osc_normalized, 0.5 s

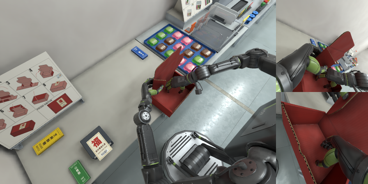R 440 -47 797, 0 0 -100, 73 68 0, 57, tips 15 11 125, 21 83 125, 4 83 125, -12 83 121, -28 85 109. L 494 71 951, -4 -99 -17, -100 4 -1, 31, tips 14 -22 124, 21 -68 125, 4 -69 124, -13 -68 121, -27 -68 109. Base. Camera 249 422 1597, 37 -31 -87, -64 -77 0

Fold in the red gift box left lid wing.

[0.000, 0.000, 0.000, 0.000, 0.000, 0.000, -0.27, 0.000, 0.000, 0.000, 0.009, 0.001, 0.000, 0.000, 0.000, 0.000, 0.000, 0.000, 0.000, 0.000, 0.000, 0.000, 0.031, -0.050, 0.001, -0.013, 0.007, 0.127, 0.84, 0.001, -0.041, 0.000, 0.000, 0.019, 0.000, 0.000, 0.022, 0.000, 0.000, 0.009, 0.004, 0.000, 0.018, 0.000, 0.000, 0.000, 0.000]
